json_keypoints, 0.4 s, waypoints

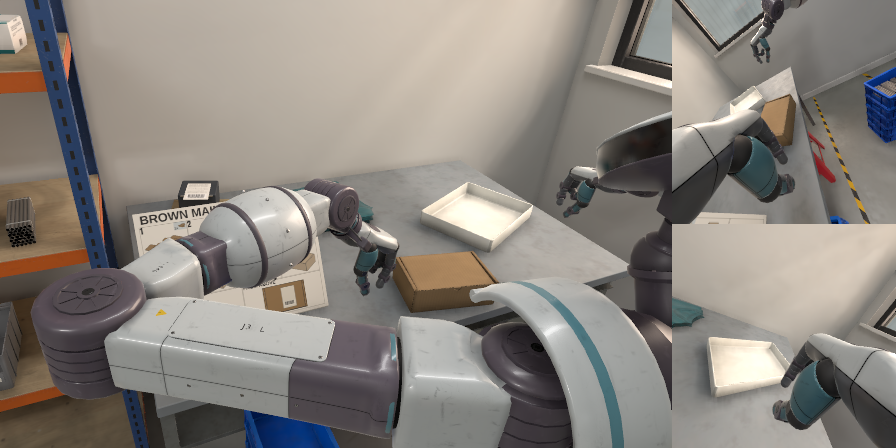R 755 -440 210, 30 9 -95, 95 -17 28, 13, tips 21 35 153, 23 81 155, 8 54 93. L 561 192 173, -1 0 -100, -41 91 0, 9, tips 21 -37 154, 23 -79 155, 9 -54 93. Base. Camera -205 515 800, 83 -25 -51, -26 -97 6
{"right": {"points": [720.0, -450.9, 324.3, 739.9, -437.3, 205.6, 770.9, -442.9, 214.7], "thumb": [21.3, 34.7, 153.0], "index": [23.0, 81.2, 154.6], "middle": [8.5, 54.4, 92.8]}, "left": {"points": [561.5, 192.1, 292.6, 554.8, 204.9, 172.6, 566.7, 178.4, 172.6], "thumb": [21.2, -37.2, 153.6], "index": [23.4, -79.1, 154.7], "middle": [8.7, -54.2, 93.2]}, "base": [0.0, 0.0, 0.000]}

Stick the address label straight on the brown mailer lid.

{"right": {"points": [722.3, -451.1, 322.4, 741.7, -437.6, 203.6, 773.0, -443.3, 212.7], "thumb": [21.1, 34.5, 152.9], "index": [22.6, 81.8, 154.5], "middle": [8.1, 54.3, 92.2]}, "left": {"points": [563.8, 192.1, 291.4, 556.8, 205.0, 171.4, 568.9, 178.2, 171.4], "thumb": [21.7, -37.8, 153.4], "index": [23.3, -79.5, 154.8], "middle": [8.6, -54.2, 92.9]}, "base": [32.5, -11.6, 0.119]}
